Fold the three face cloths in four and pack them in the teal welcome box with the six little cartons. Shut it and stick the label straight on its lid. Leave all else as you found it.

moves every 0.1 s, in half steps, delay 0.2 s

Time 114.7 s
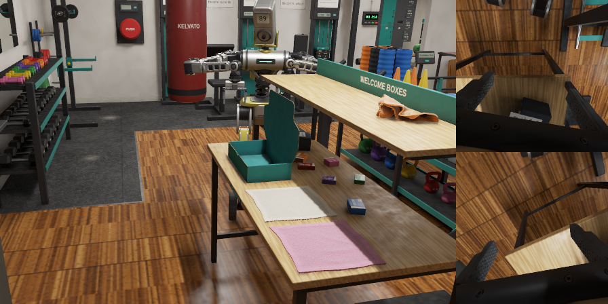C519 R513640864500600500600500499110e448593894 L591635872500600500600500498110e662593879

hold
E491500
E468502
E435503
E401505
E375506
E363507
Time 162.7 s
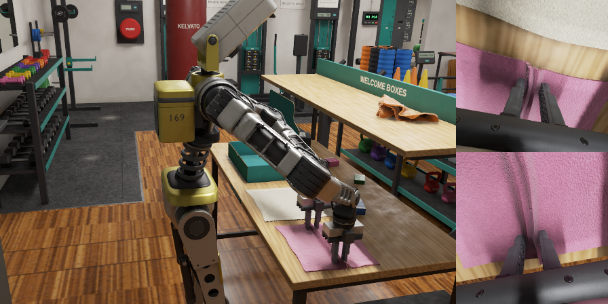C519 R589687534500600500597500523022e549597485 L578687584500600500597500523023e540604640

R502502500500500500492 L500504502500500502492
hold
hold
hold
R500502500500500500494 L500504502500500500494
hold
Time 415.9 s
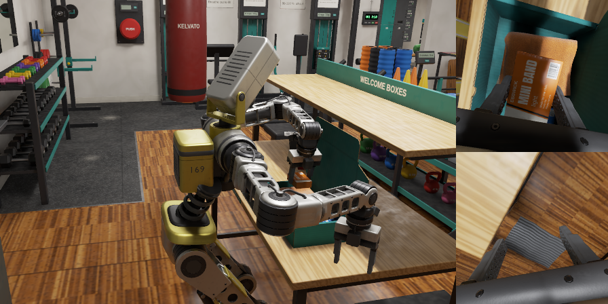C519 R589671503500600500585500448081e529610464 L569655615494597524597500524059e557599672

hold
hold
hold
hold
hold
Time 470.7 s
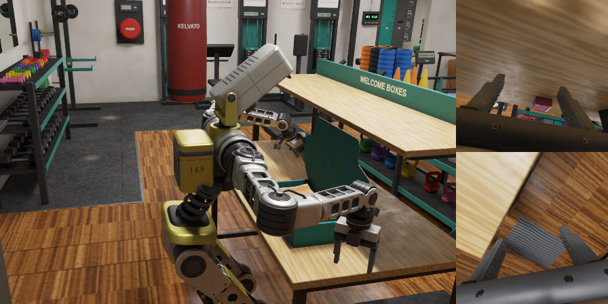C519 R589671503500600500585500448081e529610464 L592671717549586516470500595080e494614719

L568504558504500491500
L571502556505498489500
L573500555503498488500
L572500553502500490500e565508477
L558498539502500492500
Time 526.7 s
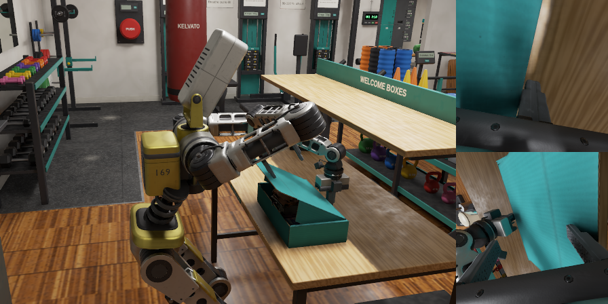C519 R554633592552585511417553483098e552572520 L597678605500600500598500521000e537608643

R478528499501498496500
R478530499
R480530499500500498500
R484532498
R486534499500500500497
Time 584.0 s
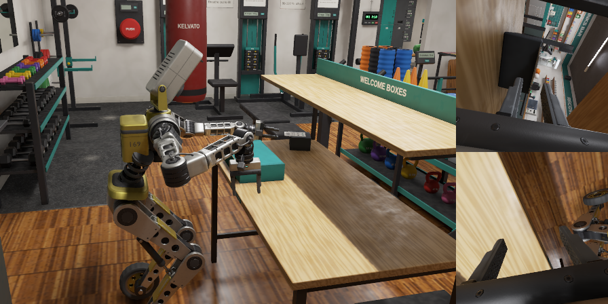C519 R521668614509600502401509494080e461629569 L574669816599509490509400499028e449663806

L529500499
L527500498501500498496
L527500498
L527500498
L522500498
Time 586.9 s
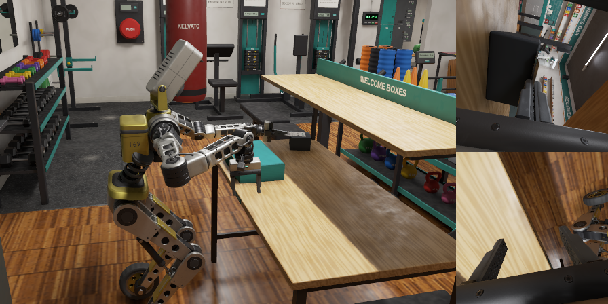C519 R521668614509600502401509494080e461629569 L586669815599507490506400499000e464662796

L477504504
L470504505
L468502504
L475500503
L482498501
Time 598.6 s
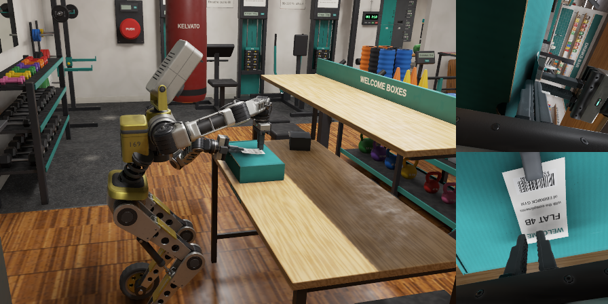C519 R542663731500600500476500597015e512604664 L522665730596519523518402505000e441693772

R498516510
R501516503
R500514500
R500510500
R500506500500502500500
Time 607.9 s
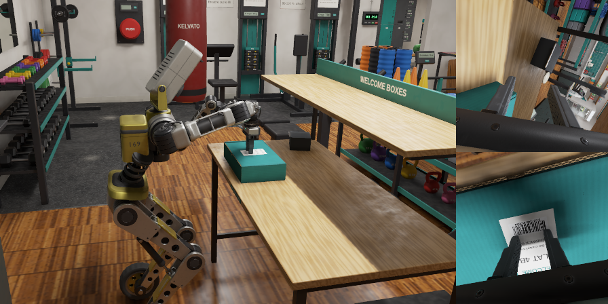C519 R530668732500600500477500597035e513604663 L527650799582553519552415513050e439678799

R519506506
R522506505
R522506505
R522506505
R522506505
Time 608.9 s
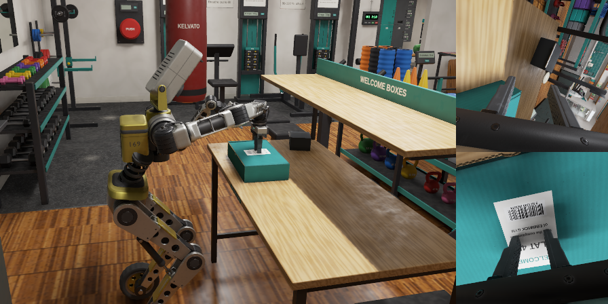C519 R540668735500600500477500597035e512608669 L527650799582553519552415513050e439678799

hold
R506506502
Re497496503
R502506501
hold
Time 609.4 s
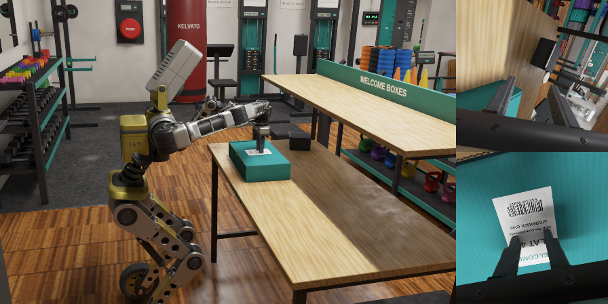C519 R542668735499600500477500597035e511608671 L527650799582553519552415513050e439678799

R502504501
R500500500
R500492500
R498482499
R497474497501498498509 L500500500500500500507
R499470487500494500500 L499500502
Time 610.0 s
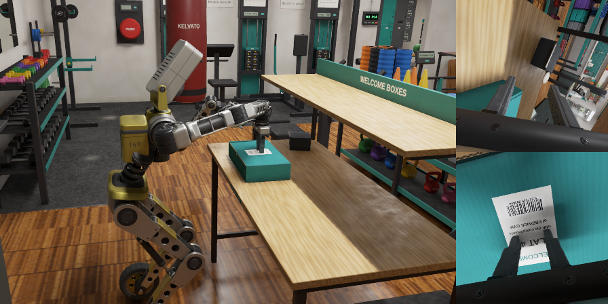C519 R542668735500600500477500597035e511608671 L527651799582553519552415513050e439678799

R500466472500490500508 L499500504502500501513
R501462455500488500500 L497500507
R500464442500488500508 L499500508500500500507
R499470433500488500500e509472430 L498500510
R498476430500488500504e505474429 L498500510500500500503
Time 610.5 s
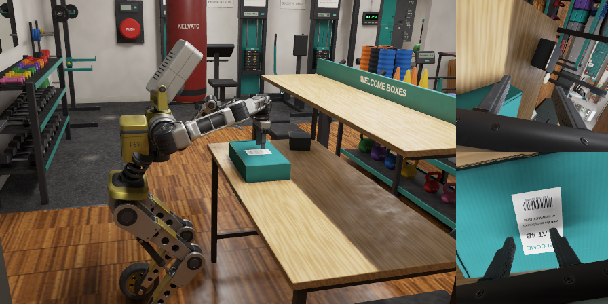C519 R542659729500600500471500596052e512603664 L527650799582553520552415512063e438678799

R497482432499484502500e502482430 L497500507
R499488433499482502504e502490432 L500502506
R499490433500480500500e499492433 L500502506
R498490430500480500504 L497500507500500500505
R497490428500480500500 L497500507
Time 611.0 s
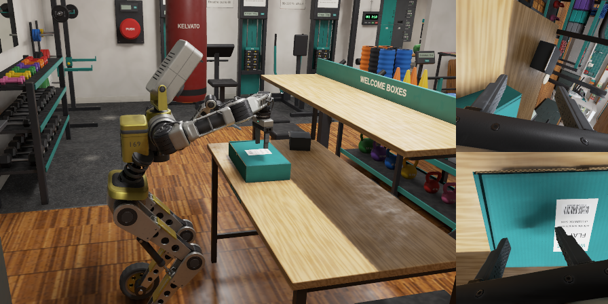C519 R542653711500600500458500591068e514597645 L526651802582553519552415512073e437678800

R498492426499480502504 L500500506500500500503
R496492423497480501500 L500500506
R497494421498480499504 L498500506
R496494419500480500500e480504427 L498500506
R497494417500482500504e473502427 L500500506500498500505
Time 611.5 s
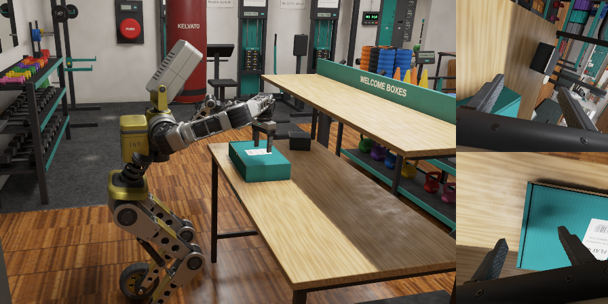C519 R541651692500600500442500581076e512597626 L526651803582553519552415512081e436678800

R496496414499480502500e471508428 L500500506
R495496412499480502504e470516430 L498500506500500500503
R494498409500480500500e466518430 L498500506
R495498412498482499500e462518433 L498500506
R497500428498486499500e468514451
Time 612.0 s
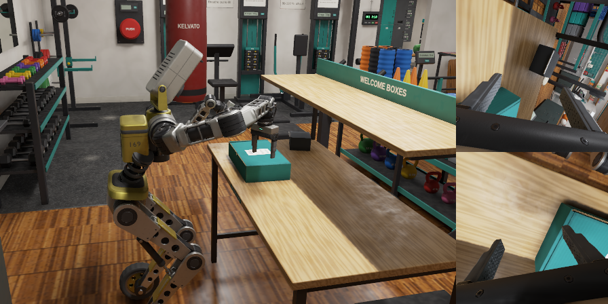C519 R540650669500600500428499569088e505600606 L526651805582553520552415513089e436678800

R497500449499490502500e477510467 L499500502
R498500473499494502500e488508482
hold
hold
R502500501
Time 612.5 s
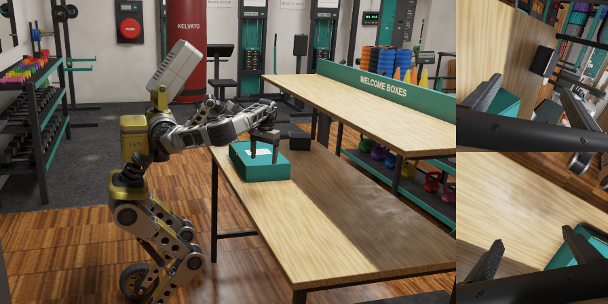C519 R539649653500600500420499560088e497603594 L525651806582553520552415512089e435678801

hold
hold
hold
hold
hold
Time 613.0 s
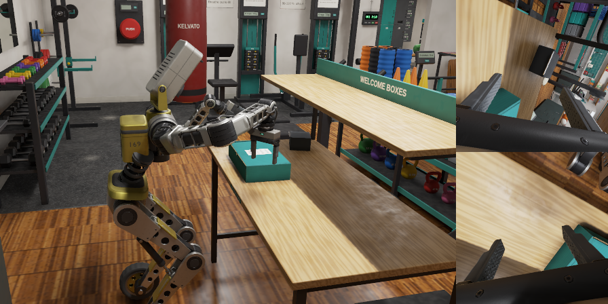C519 R539649653500600500420500560088e498603594 L525651806582553520552415512089e435677801

hold
hold
hold
hold
hold
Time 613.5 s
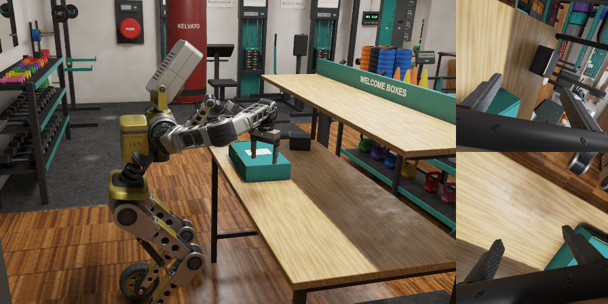C519 R539649653500600500420500560088e498603594 L525651806582553520552415512089e435677801

done
